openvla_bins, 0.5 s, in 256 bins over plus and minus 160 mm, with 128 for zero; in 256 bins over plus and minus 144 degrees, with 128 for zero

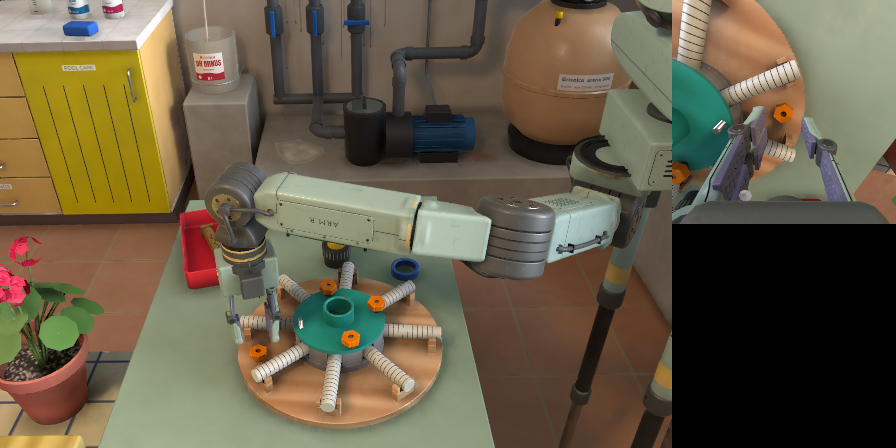R -127 163 996, 2 83 56, -96 18 -23, 40. Base. Camera 775, -2 -83 -56

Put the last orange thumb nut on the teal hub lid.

129 153 146 128 128 128 86 128 128 128
